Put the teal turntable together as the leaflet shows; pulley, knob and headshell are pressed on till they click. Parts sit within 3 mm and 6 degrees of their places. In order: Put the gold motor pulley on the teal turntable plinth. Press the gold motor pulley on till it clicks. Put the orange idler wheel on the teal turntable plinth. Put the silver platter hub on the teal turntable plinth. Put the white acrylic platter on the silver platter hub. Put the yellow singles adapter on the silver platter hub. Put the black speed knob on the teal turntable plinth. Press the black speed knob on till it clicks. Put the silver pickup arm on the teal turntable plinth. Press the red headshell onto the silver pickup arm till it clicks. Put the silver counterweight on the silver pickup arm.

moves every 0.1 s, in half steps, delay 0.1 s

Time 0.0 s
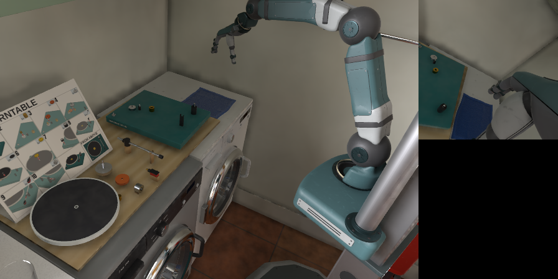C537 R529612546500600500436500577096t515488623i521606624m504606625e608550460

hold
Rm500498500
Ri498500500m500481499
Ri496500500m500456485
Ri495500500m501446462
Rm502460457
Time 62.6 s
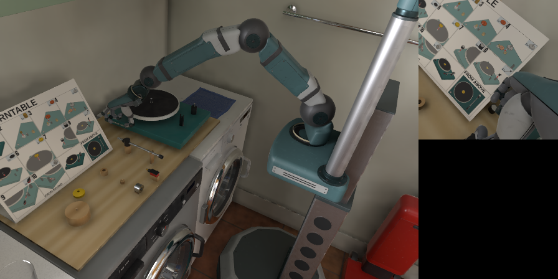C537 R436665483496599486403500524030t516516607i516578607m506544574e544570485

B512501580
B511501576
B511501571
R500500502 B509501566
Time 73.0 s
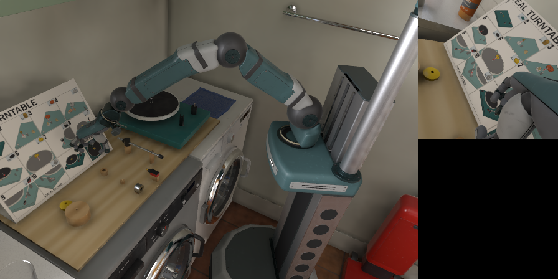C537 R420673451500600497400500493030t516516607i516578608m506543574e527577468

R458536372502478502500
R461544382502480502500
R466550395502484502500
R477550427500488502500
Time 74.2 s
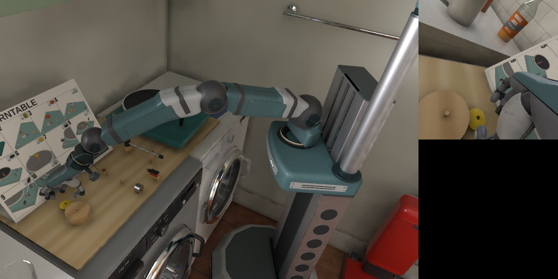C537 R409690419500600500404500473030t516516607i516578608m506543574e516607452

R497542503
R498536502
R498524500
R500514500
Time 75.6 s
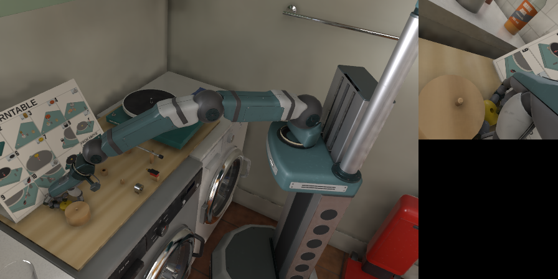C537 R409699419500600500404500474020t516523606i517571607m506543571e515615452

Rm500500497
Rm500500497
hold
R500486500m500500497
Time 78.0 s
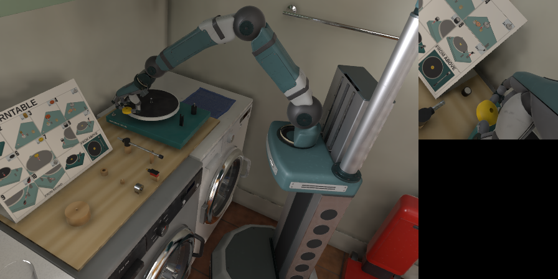C537 R441664514500600500404500528020t517523606i517571607m506545563e541563490

R546504637500526500500
R544510631500524500500
R539516618500520500500
R531524591502516500500
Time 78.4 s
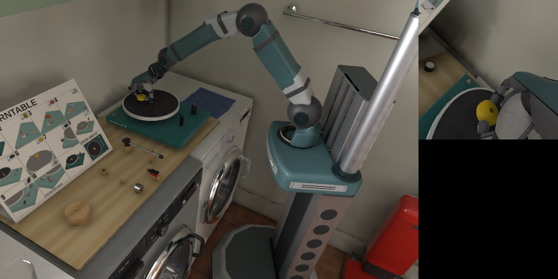C537 R450665541500600500410500544020t517523606i517571607m506545563e544564500

R519528555
R510524526500504500500
R505512511
hold
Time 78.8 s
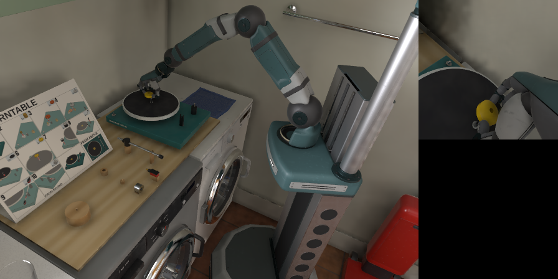C537 R454670554500600500414500551020t517523606i517571607m506545563e543567506

hold
hold
R509504496500500500500
R517512494
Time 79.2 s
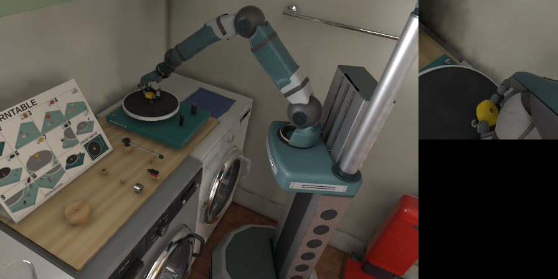C537 R455671555500600500414500551020t517523606i517571607m506545563e543567506

R515520494
R506524499
R500526500
R502526500
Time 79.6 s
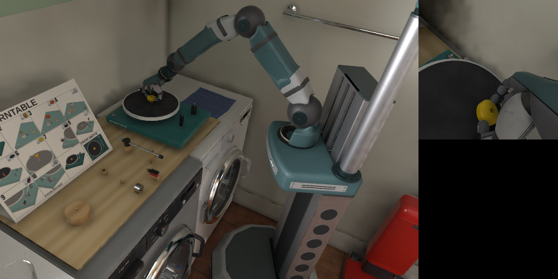C537 R457674554500600500414500551020t517523606i517571607m506545563e543567506

R502516500
R500506500
hold
hold
Rt500504499i501495499
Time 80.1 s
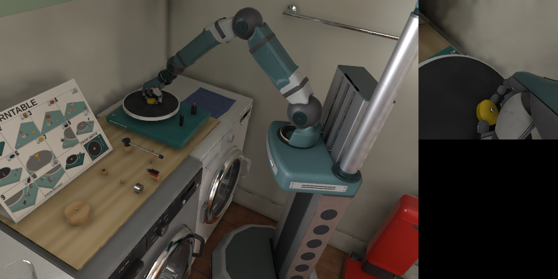C537 R457677554500600500414500551020t517523606i517571607m506545563e542569507

Rt500500499i500499500
Rt500498500i500502500
Rt499496500i499504500
Rt498493501i499506500m500499503
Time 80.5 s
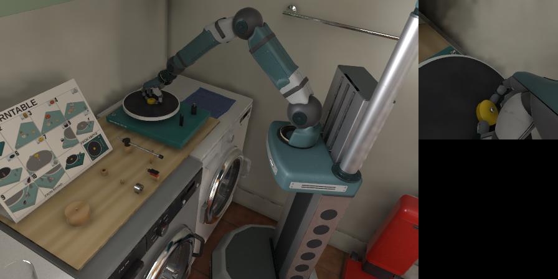C537 R457677554500600500414500551021t517522606i517572607m506545563e542569507

Rt499494501m500500506
Rt500497501m500500506
Rm500500506
Rm500500505
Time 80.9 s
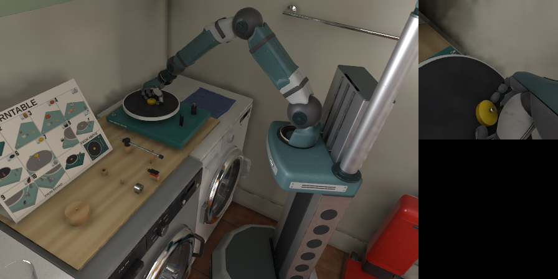C537 R457677554500600500414500551031t516516607i516578607m506544568e542569507

Rm500500504
R500494500
R500480500
R497464495m500500501
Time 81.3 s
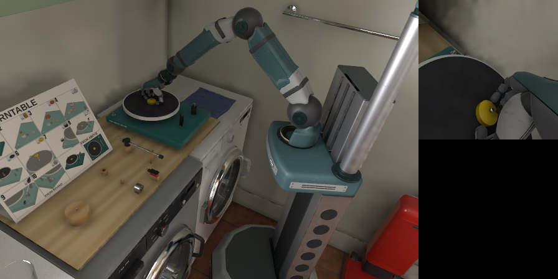C537 R457677554500600500414500551031t516516607i516578607m506544573e542569507

R490448490500498500500
R487446487500496500500
R487452489
R492468492500498500500
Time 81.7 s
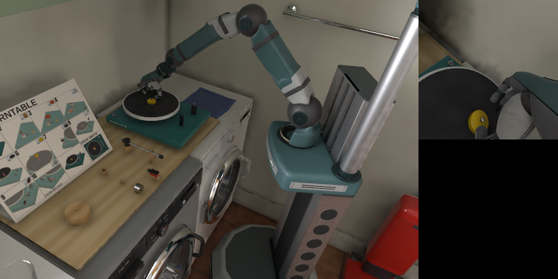C537 R455668552500600500414500550030t516516607i516578607m506544574e545565505

hold
R498498498
hold
hold
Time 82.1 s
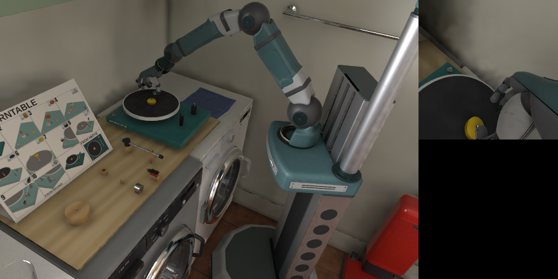C537 R454664551500600500413500549031t516516607i516578607m506544574e546564503

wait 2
Rt501499503i499503505
Rt502492512i499512514
Rt502482516i499521516
Rt500476511i501522509
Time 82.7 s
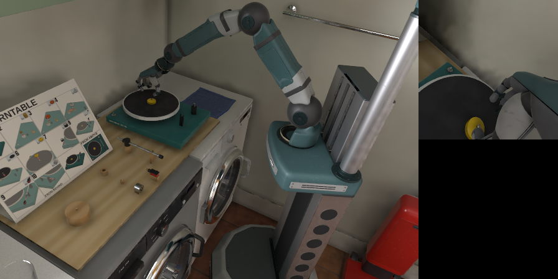C537 R454664551500600500413500549040t518511616i514588619m506544574e546564503

Rt500481504i501512502
Rt498491500i501505499
Rt498496499i500501500
hold
R500496498t499506501i500493501
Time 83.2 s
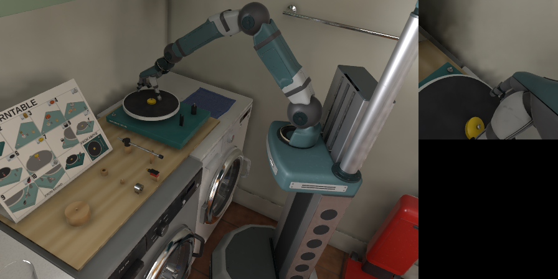C537 R454664551500600500413500549071t516489623i515605624m506544574e546564503

R491482490498502502500t499516501i500489501
R478470476495504505500t500515501i500485501
R452476452490508510500t500512500i500487500
R429492430485512516500t500511500i500488500
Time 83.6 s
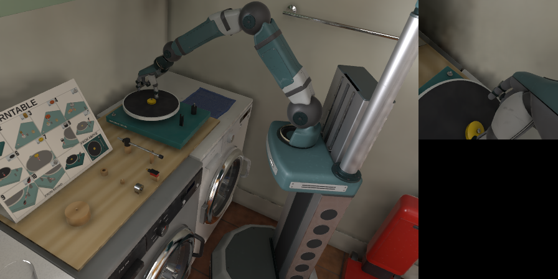C537 R452661549498600498414499551052t515502625i515593625m506544574e546563502

R415516415478518521500t500516500i500485500m500500499
R412534411473522525500t500504500i500496500m500499500
R412550411471524525500t501516498i501483498m500500499
R417564416468524524500t500497500i500504500m500500501
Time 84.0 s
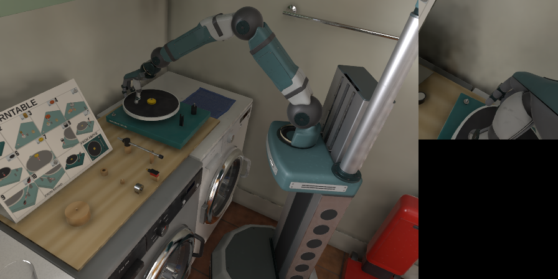C537 R436663533484598485420496560031t515515625i515578625m506544574e539567498

R427578424470522521500
R439582438475518518500
R460572458483512514500
R476556475490508509500
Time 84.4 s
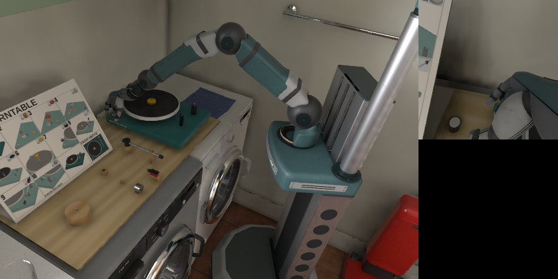C537 R420677517467590470431499572034t515514625i515581625m506544575e528579495

R491530490495504505500
hold
hold
R500500500
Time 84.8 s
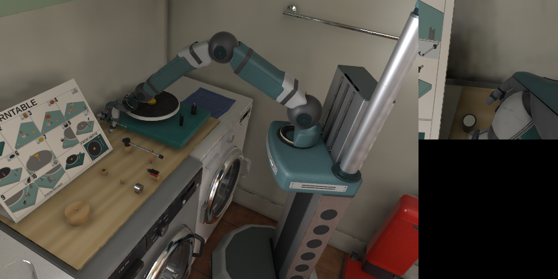C537 R417684514463587467434500575035t515513625i515581625m506544575e524585494

hold
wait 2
R495514495t500506500i500495500
R487530489500498500500
R482540484i500495500
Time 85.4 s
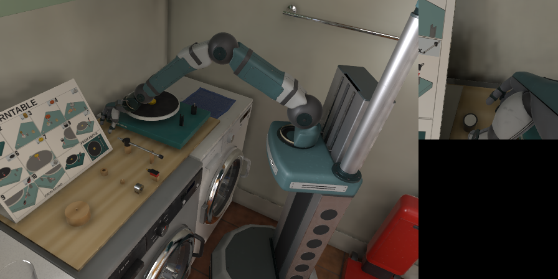C537 R416686513463587467433500575031t515515625i515579625m506544575e524586494

R482540484500498500500t500504500i500495500
R487532487500498500500t500505499i500494499m500500499
R492520492t502524494i503476494m500500497
R497510497t500509498i501491498m500500499
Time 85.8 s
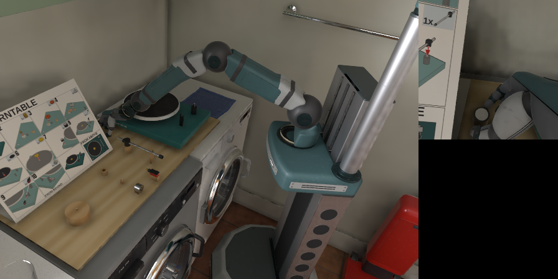C537 R413693510463587466432500573021t516522624i516571625m506544574e520593493

R500502500500500500500t499495501i499506501m500500501
R500502500t499492502i498508502
Ri498508502
Rt500504500i500496500
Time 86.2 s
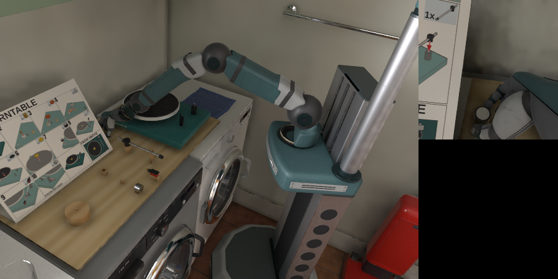C537 R413694510463587466432500573022t515522625i515572625m506544574e520594493

Rt500508500i500494500
Ri500493500
Rt500505500i500495500
Rt500501499i500498499
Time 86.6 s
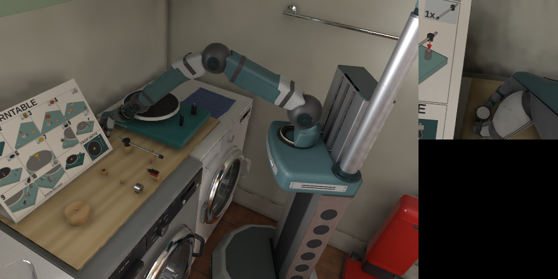C537 R413694510463587466432500573014t515527625i515568626m506544574e520594493

Rt500508498i501491498m500500499
Rt501515495i502485495m500500497
Rt502520494i503481494
Rm500500497
Rm500500497
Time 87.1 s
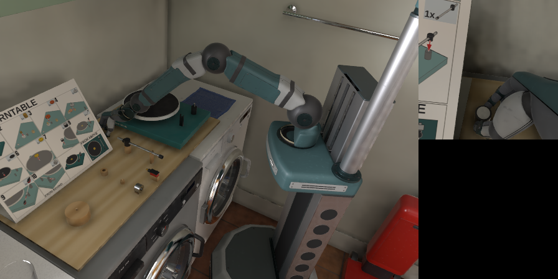C537 R413694510463587466432500573011t515529624i515566625m506544572e520594493

Rm500500497
Rm500500497
R500496500
R500478502m500500497
R502456510
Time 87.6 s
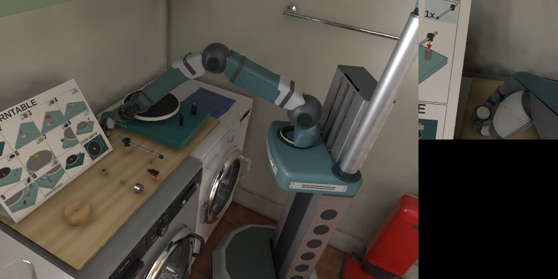C537 R413694510463587466432500573011t515529624i516566625m506544567e520594493

R507430531500504500500m500500497
R515418556500510500500
R522426585500514500500
R525444601500516500500m500501499
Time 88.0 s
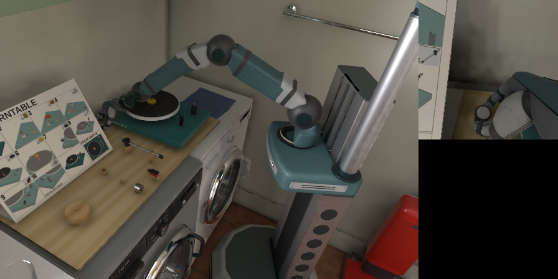C537 R414682516462587467434500575011t515529624i516566625m506544564e524586495

R525472599500516500500
R521494583500512500500
R514516554500508500500
R506524527
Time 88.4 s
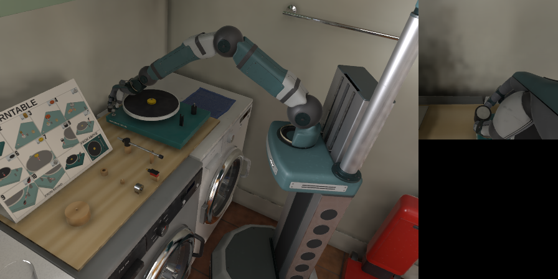C537 R419675535459587471443500582012t515529624i516566625m506545563e528583501

R502518510
hold
R502502502500500500500
hold
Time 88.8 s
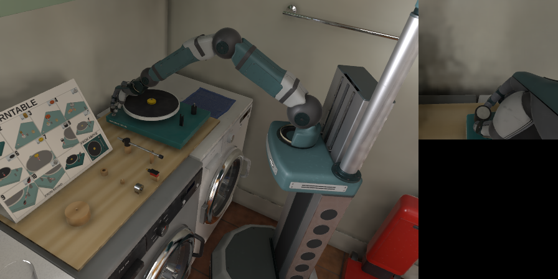C537 R419678538458587472444500583012t515529624i516566625m506545563e527585503

hold
hold
R498508500
R496518501
R496524501
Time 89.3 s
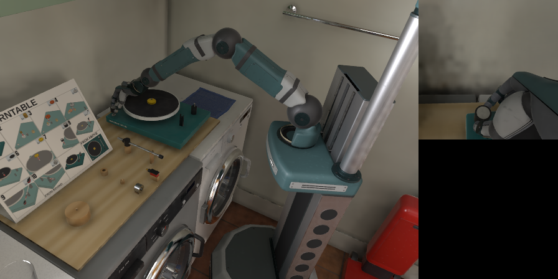C537 R420679538458587472444500583012t515529624i516566625m506545563e527585503

R498520500
R500514500t503519494
hold
hold
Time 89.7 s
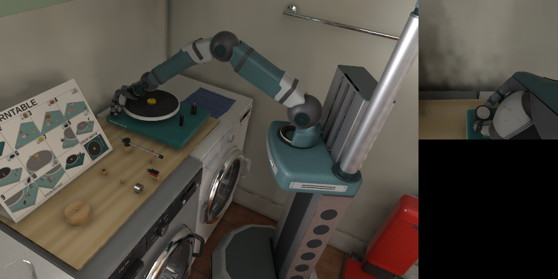C537 R419683538459587472444500583011t515529624i516566625m506545563e526588504

hold
Rt501510498i501491498
Rt499500500i500499500
Rt500498500i500502500
Rt500496500i500504500
Rt500494500i500505500m500499503
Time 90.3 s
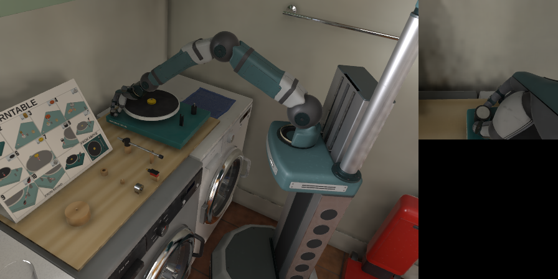C537 R419683538458587472444500583015t516527624i516568625m506545563e526588504

Rt500494500i500505500m500499506
Rt500497500i500502500m500500506
Rm500500506
R500496500i499499500m500500505
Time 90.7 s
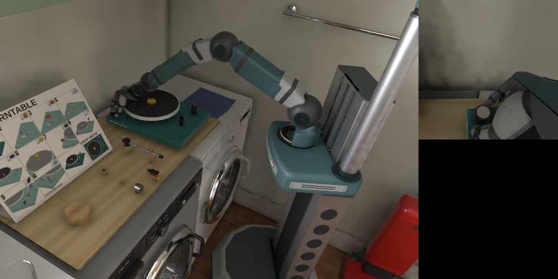C537 R419683538459587472444500583022t516522624i516573625m506544569e526588504

R500492500
R500486500m500500502
R500476500502498498500
R498474500508488490500m500500501
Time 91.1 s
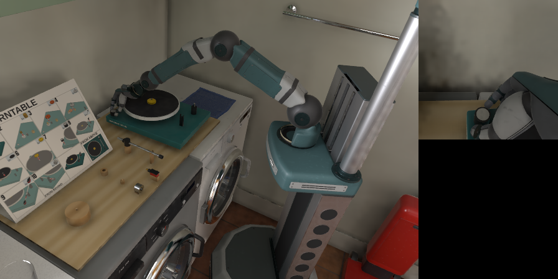C537 R419681538459587472444500583022t516522624i515572626m506544573e526587503

R496480499518474479500
R493488497525464474500
R491492496525462474500
R493494497518470479500
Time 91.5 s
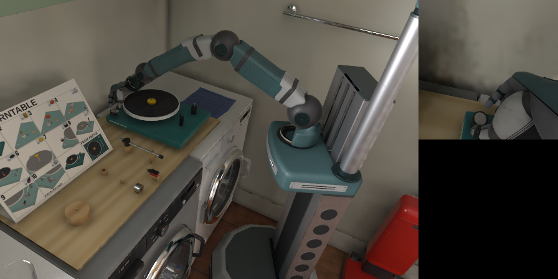C537 R419678538476595478429499571022t516522624i515572626m506544574e526587503

R498498498
hold
hold
Rt499505500i500494500
R498500498
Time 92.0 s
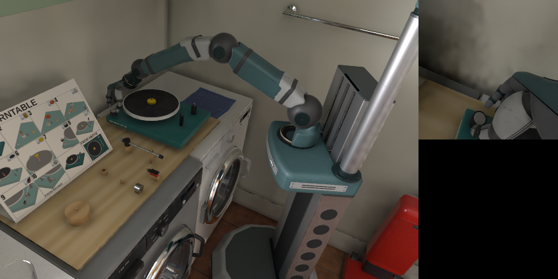C537 R419677538485597481423500564022t516522624i515572626m506544574e525589503

Rt500505500i500494500
Rt500504500i500494500
Rt500504500i500494500
Rt500504500i501494500
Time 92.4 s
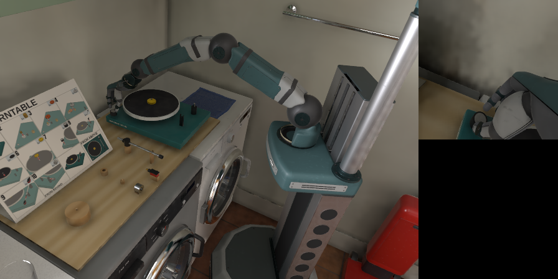C537 R418677538485597481423500564012t515527624i515565626m506544574e525589503

Rt500504500i501494500
Rt500504500i501495500
Rt500504500
Rt500505500
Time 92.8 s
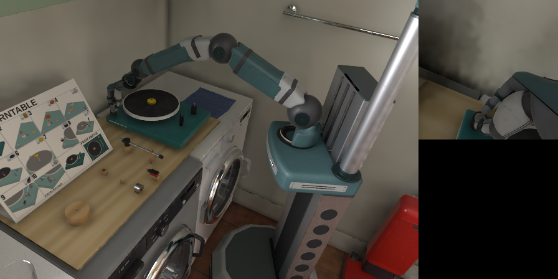C537 R418677538485597481423500564003t515533624i516557626m506544574e525589503

Rt500503499i500496499
Rt501512496i502487495m500500498
Rt500501500i500501500m500500501
Rm500500501
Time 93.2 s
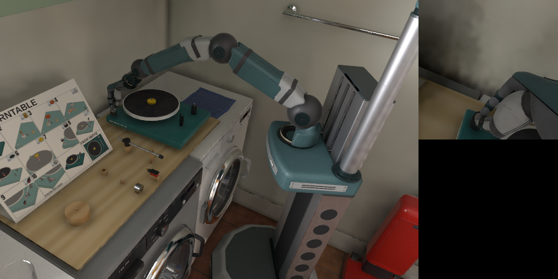C537 R418677538485597481423500564000t516539623i517551624m506544574e525589503

hold
hold
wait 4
R500502500
R500506500
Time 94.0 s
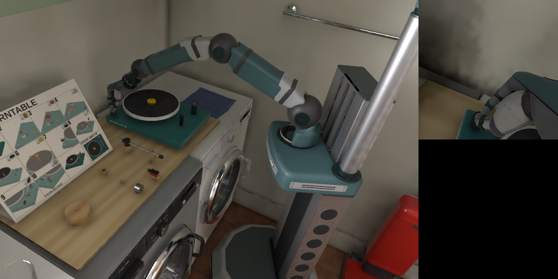C537 R418677538485597481423500564000t515537624i516556626m506544575e525589503

R500512500
R500518500
R500522498
R498532498
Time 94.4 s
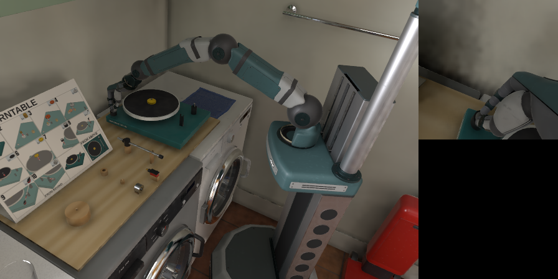C537 R418678538484597481423500564000t515537624i516556625m506544575e525590503

R497540497
R497546497i499501500
R499548494t499502500
Rt499501500
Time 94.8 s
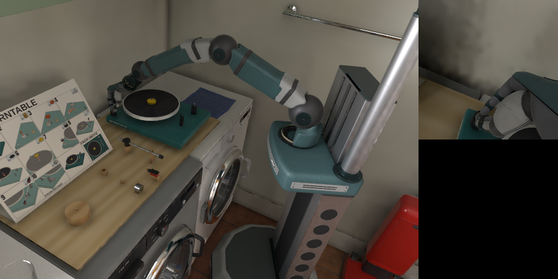C537 R418679538483597482423499564000t515537624i516556625m506544575e524591503

R498538498t500501500i500499500
R498522500t501509498i502491497m500500498
R500504500t502516494i503483493m500500497
R500484500t502519492i503482492m500500497
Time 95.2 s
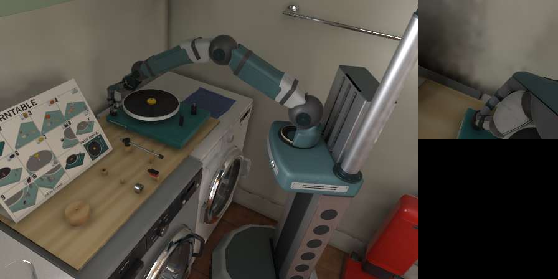C537 R418679538484597481423500564000t515538624i516554625m506544574e524591503

R498474502t500497501i499506502m500500502
Ri499506502
R502492500m500500502
Ri498502501
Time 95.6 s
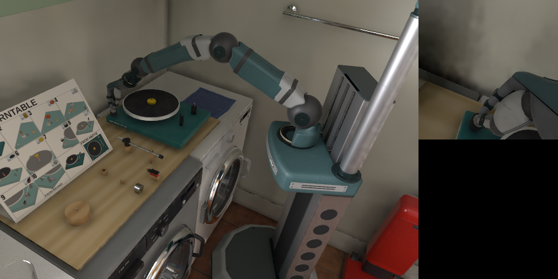C537 R418675538485597481423500564000t516539624i518554625m506544574e525588503

hold
R500506500i499500500
R500518500
R498526498
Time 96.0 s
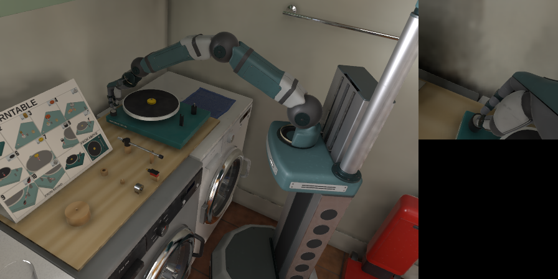C537 R418676538485597481423500564000t515537624i516556626m506544574e525588503

R498526498
R499526496
R499534496t500501500
R497542497
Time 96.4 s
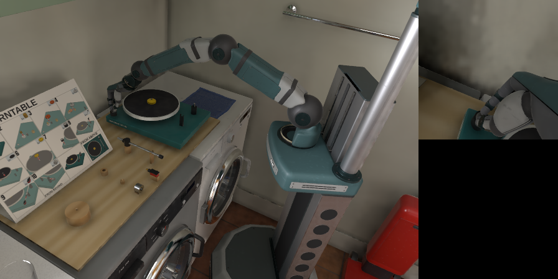C537 R418679538484597481423500564000t515537624i516556626m506544574e524590503

R497550497500498498500
R497554497
hold
R498544498
